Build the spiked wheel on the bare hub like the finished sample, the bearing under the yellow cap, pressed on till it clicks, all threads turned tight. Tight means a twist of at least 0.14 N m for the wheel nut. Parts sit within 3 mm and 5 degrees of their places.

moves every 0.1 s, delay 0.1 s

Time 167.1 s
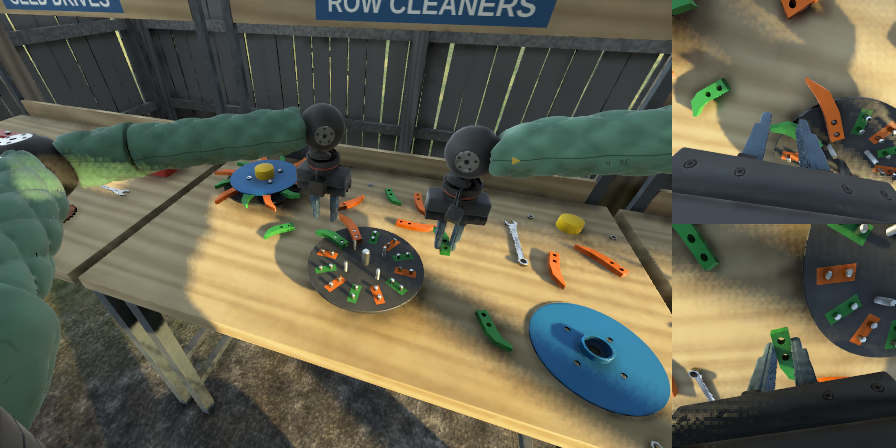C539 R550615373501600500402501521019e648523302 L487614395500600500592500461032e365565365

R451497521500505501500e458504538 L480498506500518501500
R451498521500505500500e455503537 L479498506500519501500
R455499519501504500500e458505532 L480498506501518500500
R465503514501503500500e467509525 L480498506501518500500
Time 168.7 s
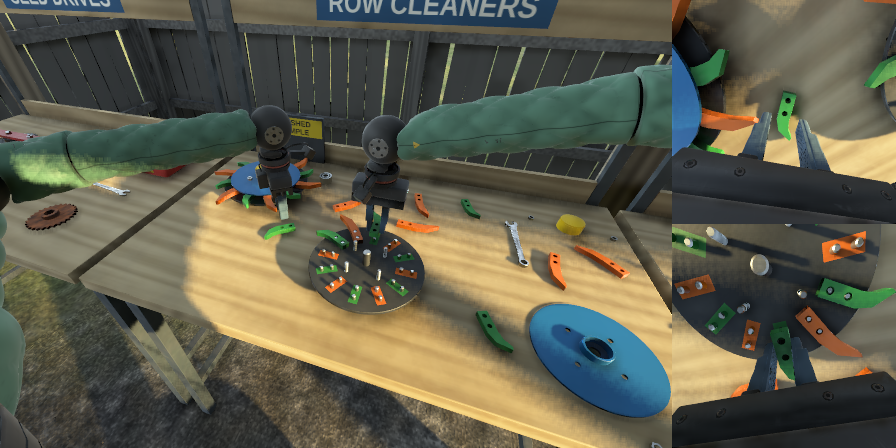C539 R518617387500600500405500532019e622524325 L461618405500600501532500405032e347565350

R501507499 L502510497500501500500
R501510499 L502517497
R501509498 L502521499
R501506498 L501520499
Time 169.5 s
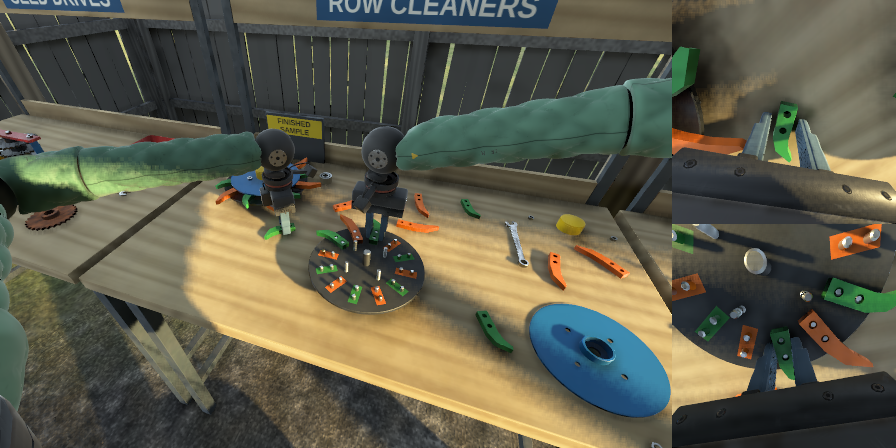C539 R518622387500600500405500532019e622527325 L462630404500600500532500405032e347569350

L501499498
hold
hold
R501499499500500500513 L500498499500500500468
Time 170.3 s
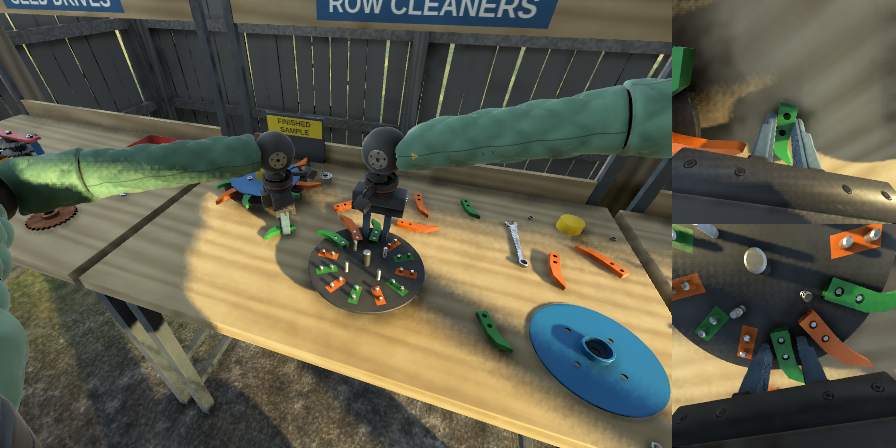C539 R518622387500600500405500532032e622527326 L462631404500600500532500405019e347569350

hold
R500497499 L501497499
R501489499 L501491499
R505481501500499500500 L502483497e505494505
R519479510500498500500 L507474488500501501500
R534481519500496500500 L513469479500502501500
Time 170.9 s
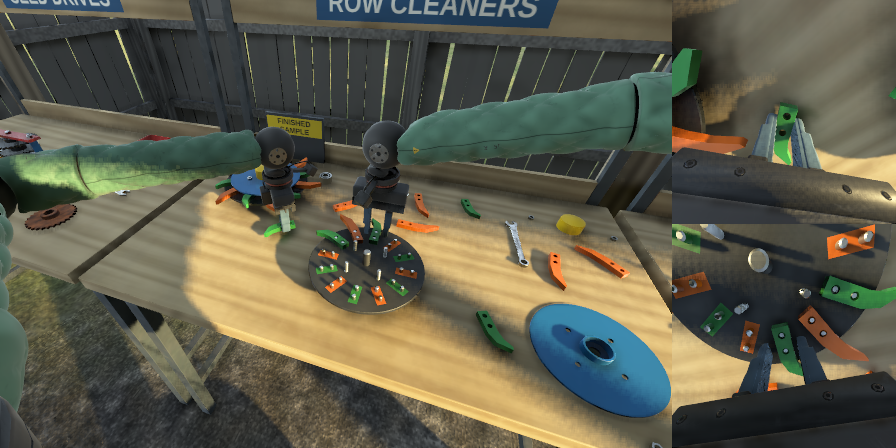C539 R519618387500600500405500531032e622525324 L462628404501600500532500405019e347567350

R544487525501495500500 L520472469500503500500
R547496527500495500500e515509493 L524480462499503500500
R548499528500495500500e512511495 L526486458499503500500
R547498528500495500500e510511496 L527490458500503500500
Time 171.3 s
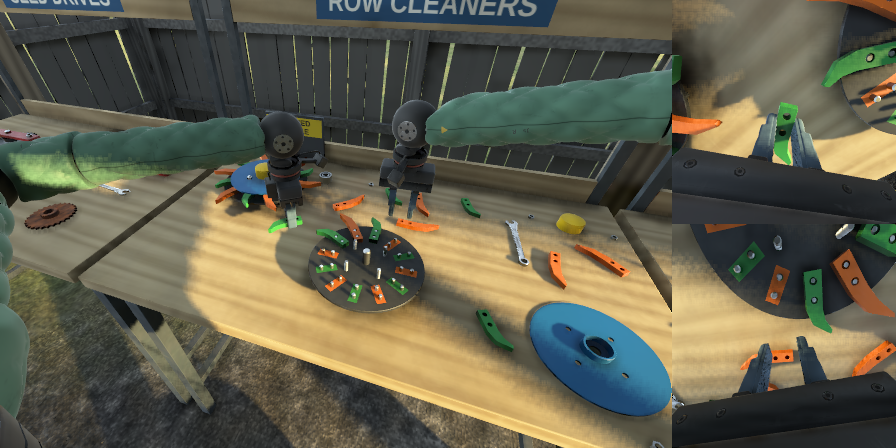C539 R533613396500600500403500526032e630526320 L468617394500600501529501404019e350564353

R546499527500495500500 L527495458500503500500
R546498527501495500500 L527496458500504500500
R546499526501495500500 L526498459
R546499527501495500500 L524499462499503500500e523503516
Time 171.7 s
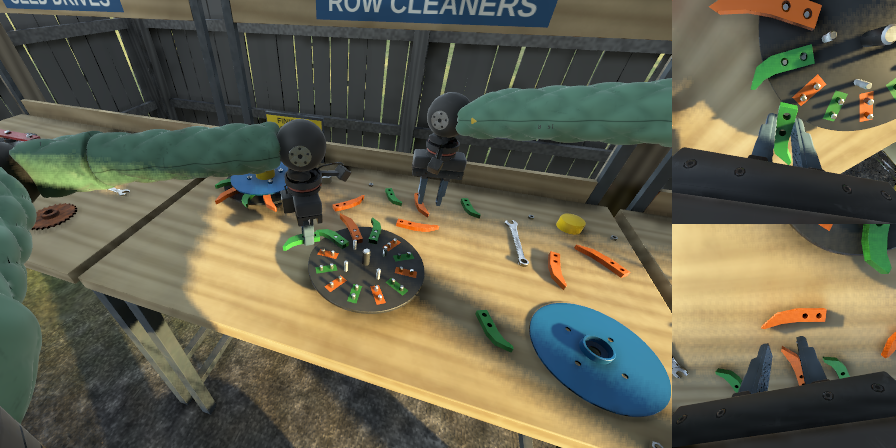C539 R556613410500600500402500517032e636529316 L480615374500600501523501403019e356565358

R547501527501496499500 L517502472e518502512
R546503527500496499500 L511504482
R544510526500495500500 L505503491500501499500
R538515522501495500500
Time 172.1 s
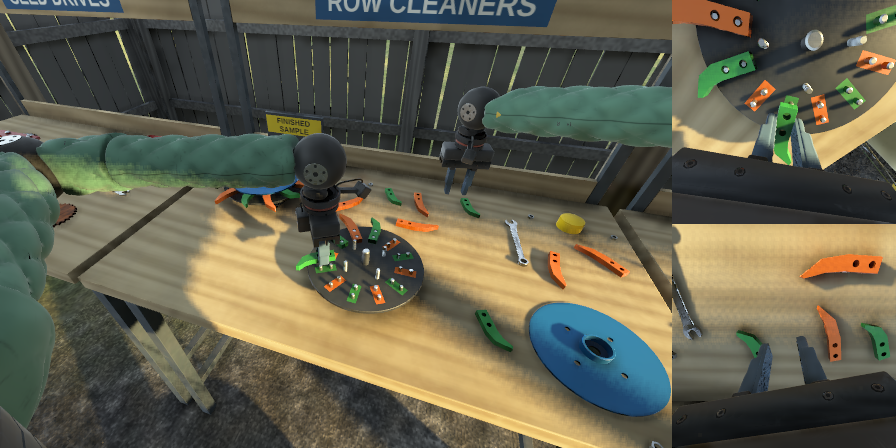C539 R573614421500600500401500511032e638534315 L487615363499600500521500402019e362565363

R527518515 L500499499
R514516507501498500500
R505509502
hold
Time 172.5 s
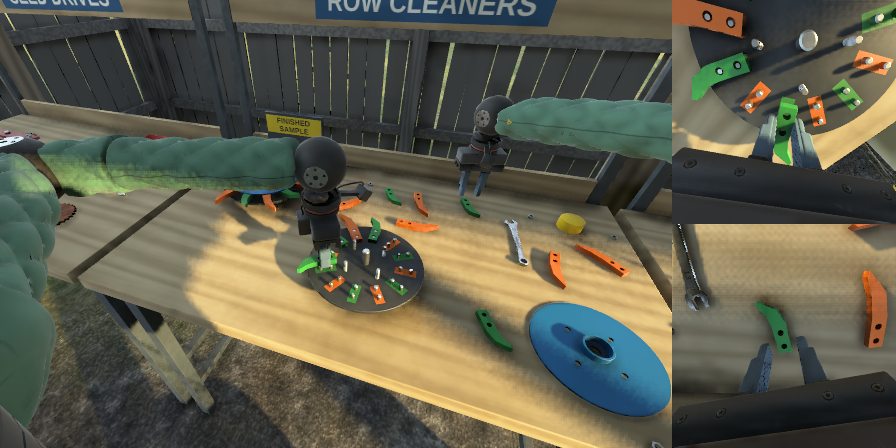C539 R587622430500600500400500505032e638540316 L488616361500600500520500402019e362565363

hold
hold
R500505498 L501503499
R500511497 L501507498
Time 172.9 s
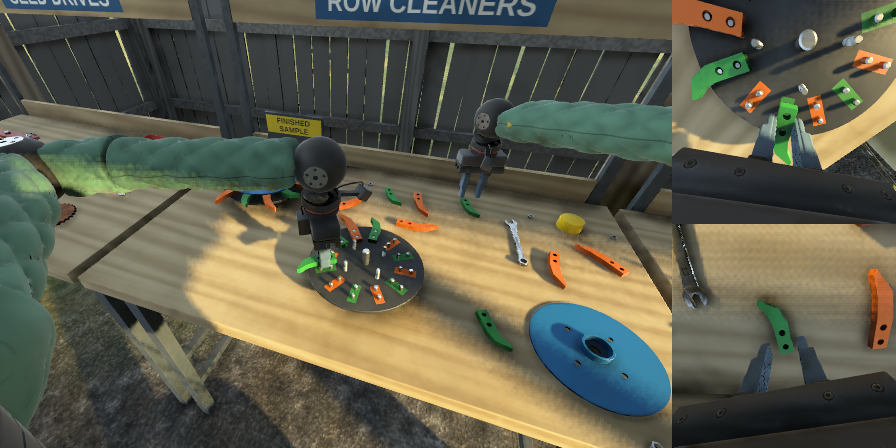C539 R588622430500600500400500505032e639540316 L488616362500600500520500402019e362565363

R500515498e493511507 L501509498
R501514499 L501509498
R501509499 L500506499
R501506498 L500503499
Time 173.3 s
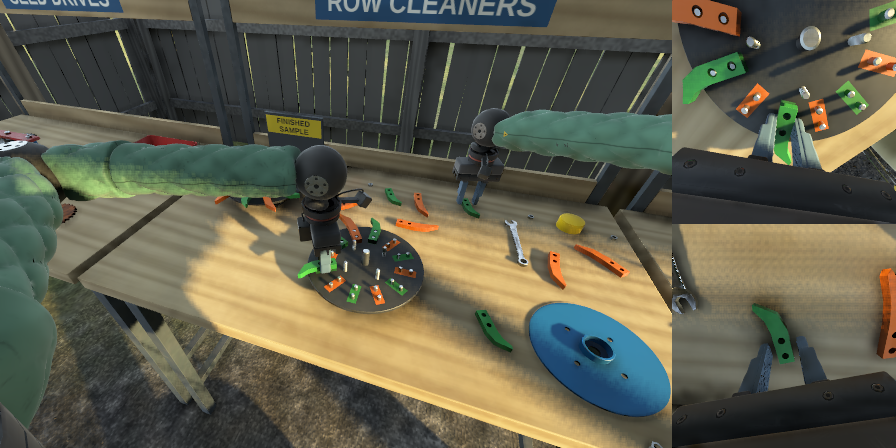C539 R588629430500600500400500505032e638543316 L488620361500600500520500402019e362568363

R500502498
L501499498
hold
L500499499
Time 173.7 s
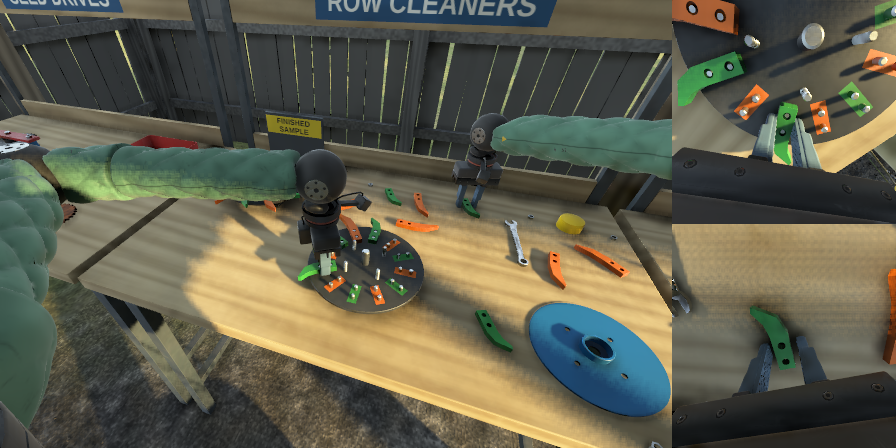C539 R588631430500600500400500505032e638544317 L488622361500600500520500402019e362568363

hold
hold
R501498499500500500468 L500498499500499501513
hold
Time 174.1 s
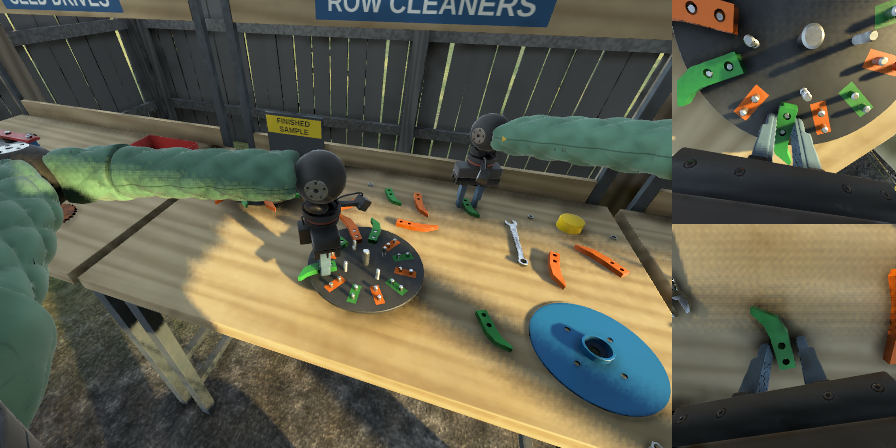C539 R588631430500600500400500505032e638544317 L488622361501600500520500402019e362568363

hold
hold
L501499498
hold
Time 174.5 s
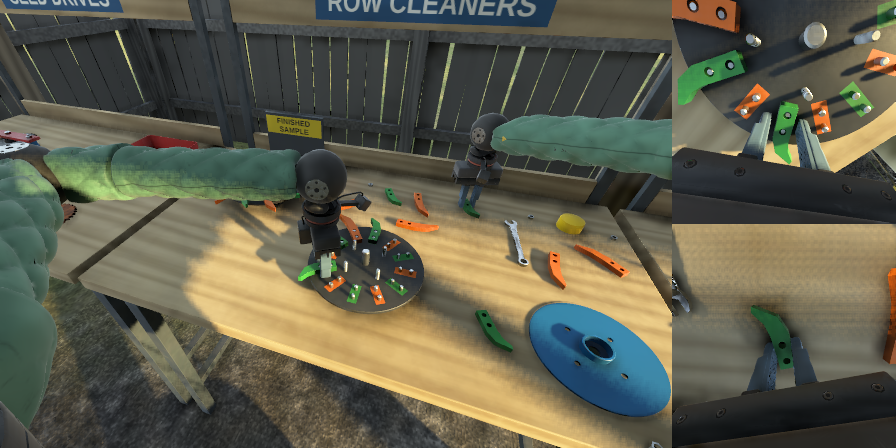C539 R588631430500600500400500505019e638544317 L488622361500600500521500402032e362568363

L501494499500501500500
L501485500500503500500
R500494498500499500500 L502480508500507500500
R500486498500498500500 L504480521500512500500
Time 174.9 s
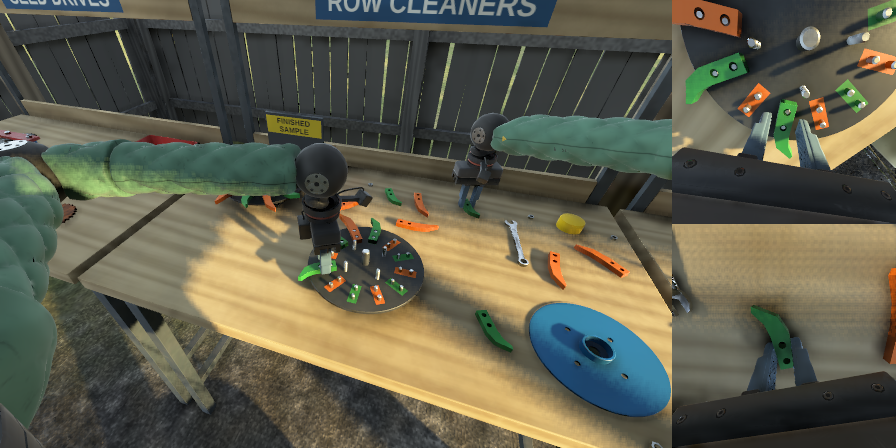C539 R588631430500600500400500505019e638544317 L488618362500600500517500402032e363567363

R497478495500494500500 L505483533500517500500
R493475490500487500500 L506488538500519500500
R488477485500483500500 L506494539501519500500e511498507
R483480481500481500500 L507497540501519500500e515497509
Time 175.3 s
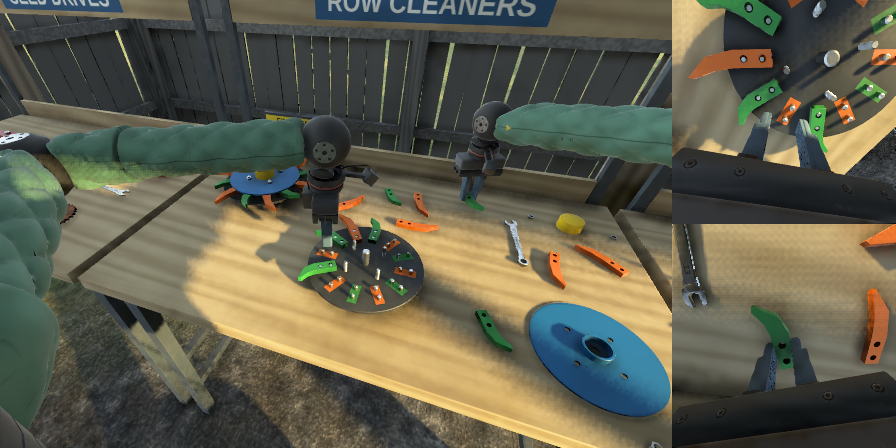C539 R585622427500600500400500491019e639540315 L490612377500600499492499400032e365565365

R481484479500481500500e499496500 L509498539501519500500
R480488477499481500500 L512498540501519500500
R479489476499481500500 L513497539501519500500
R479494475500481500500 L515500537500519500500
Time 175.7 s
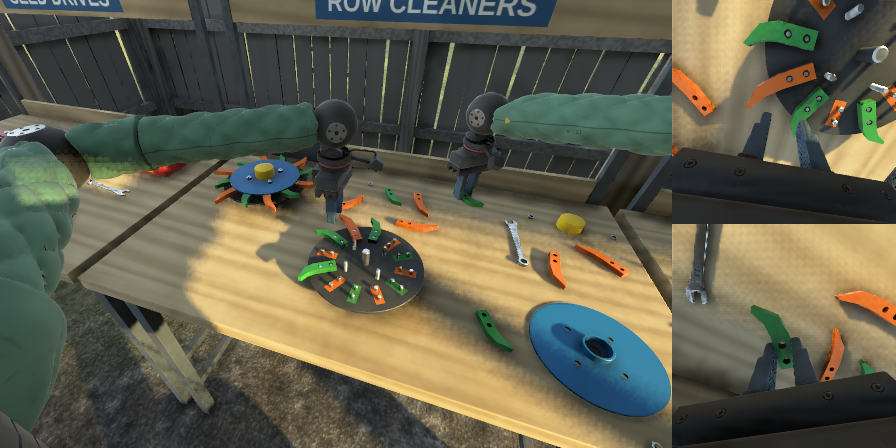C539 R577616418500600500407500463019e642535312 L494612395500600500464500407032e370562368

R479494476500481501500 L517499537500519500500
R479495476500481501500 L519499536501519500500
R479497476500481500500 L521498535501519500500
R479497476500482500500 L523498533501519500500
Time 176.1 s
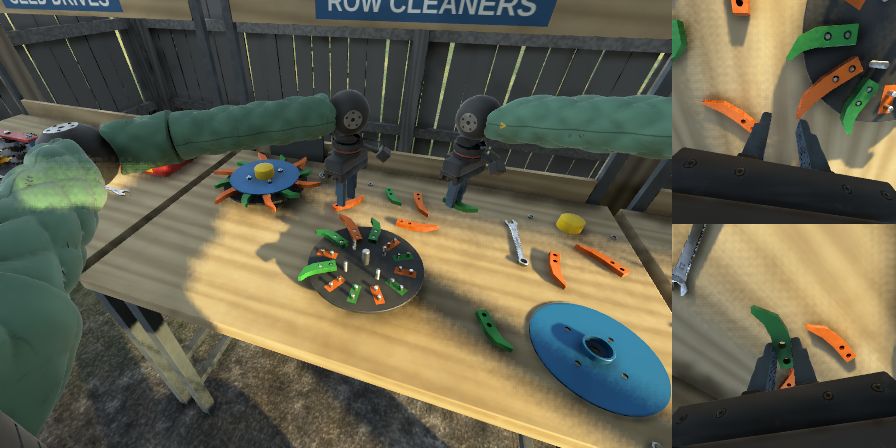C539 R567615408500600500422500438019e644534310 L502612411500600499439499421032e380563373

R479498475500481500500 L526498531501519500500e537499515
R479499475500481500500e497501503 L528498530501519500500
R479499475499481500500 L529499529501519500500
R478498475499481500500 L530501528501519500500
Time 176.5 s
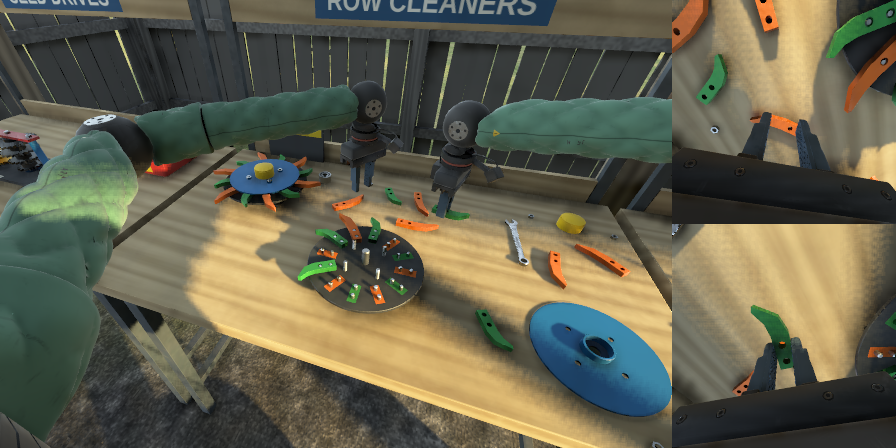C539 R558614398501600501443501418019e644533309 L513612426500600500418499442032e393562379

R478499476500481501500 L531504526501519500500
R478499476500481501500 L532506526501519499500
R479499475500481500500 L531510524500519499500
R479498475500481500500 L529515521500518500500
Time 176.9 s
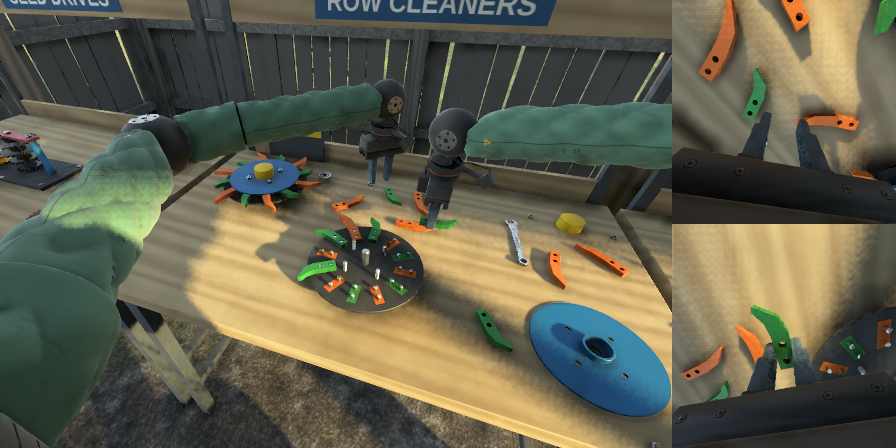C540 R548615388500600500469500405019e644533309 L526614438500600500405500468032e409563383

R478498475500481500500e494502506 L523517516501516500500e537508505
R479498476499482500500 L513516509501512500500
R478498476499481500500 L505511503501507500500
R478499476500481500500 L502505500
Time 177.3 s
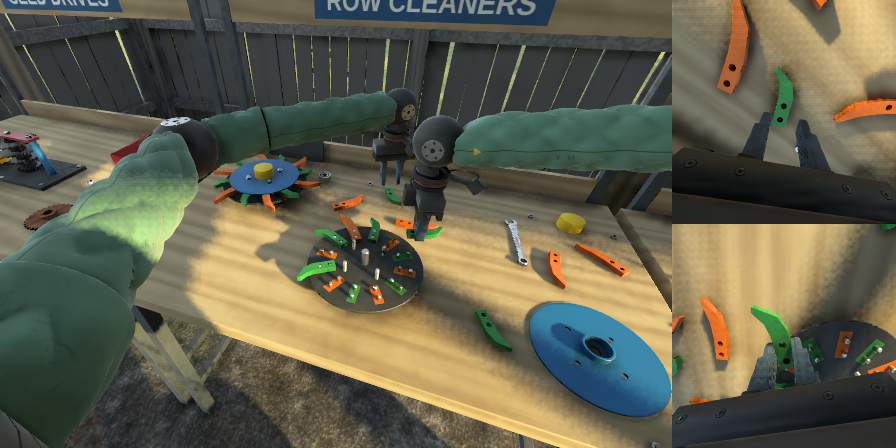C540 R538614378500600500497500400019e642532310 L534622444500600499401500489032e421565385

R482502480500484500500 L501499499
R488504486500488500500
R493504492500493501500
hold
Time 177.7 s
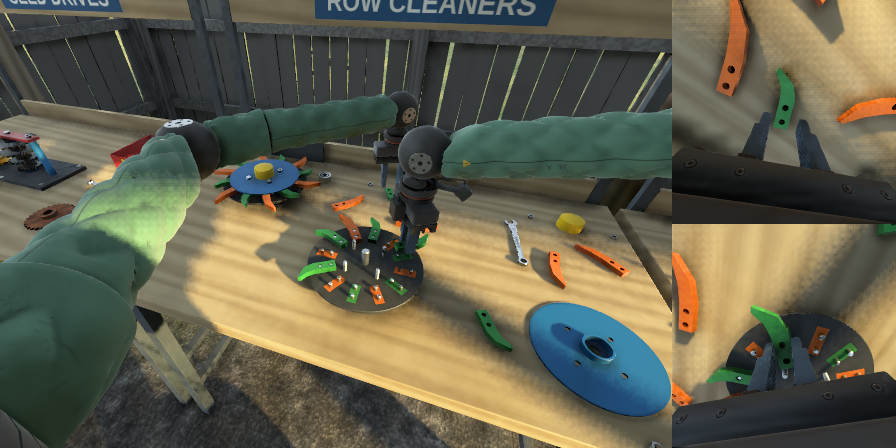C539 R532616371500600500519500402019e640533312 L535623444500600500401500490032e422566385

hold
R501498499500500500500
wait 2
R500503498 L500504498
R500507498500501500500 L500510496500501500500
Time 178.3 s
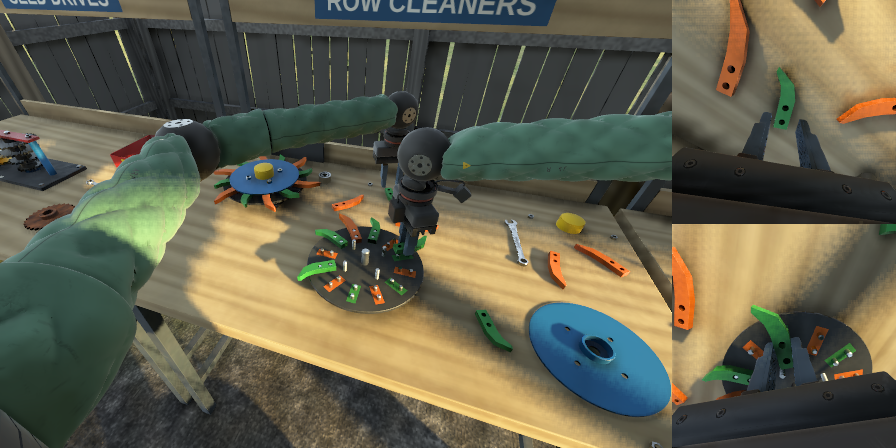C539 R531616370500600500520500402019e640534312 L535623444500600500401500490032e422566385

R500510499 L501514497
R500509499e497507504 L501514498
R500507499 L500511498
R500503499 L500506498
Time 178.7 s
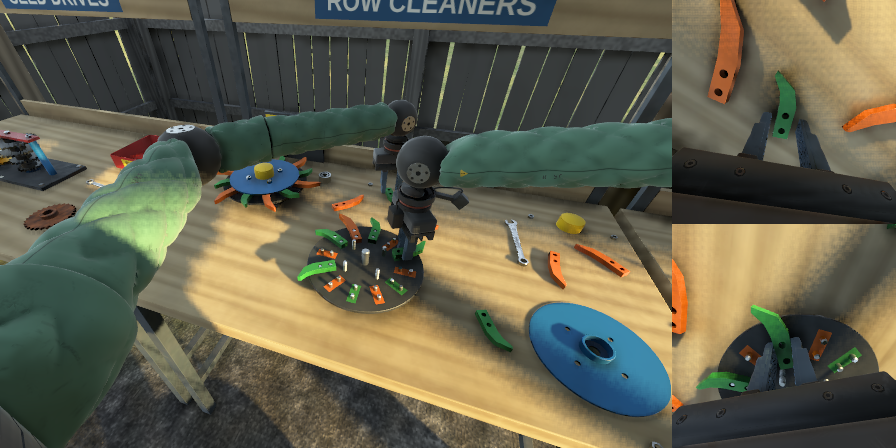C540 R531620370500600500519500402019e640535313 L535628444500600500400500490032e422569385

L500501499
hold
hold
R500499499
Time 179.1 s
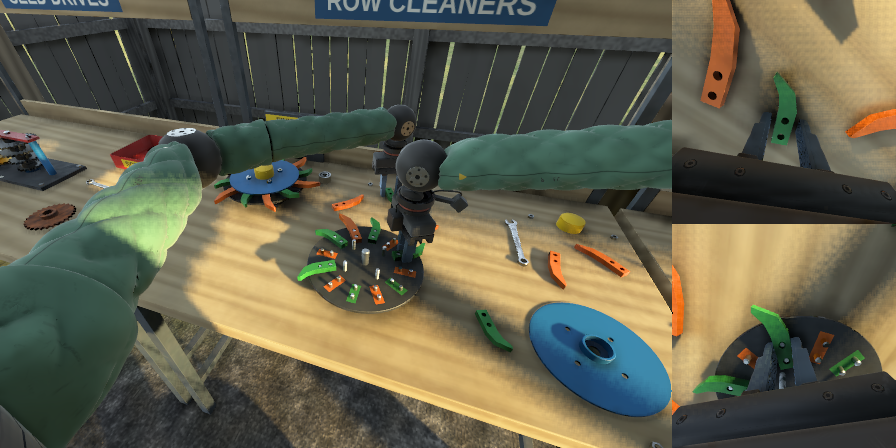C539 R531622370500600500519500402019e640536313 L535630444500600500400500490032e422570385

R500499499500500500513 L500498499500500500468
hold
hold
hold
R501497499 L500497498
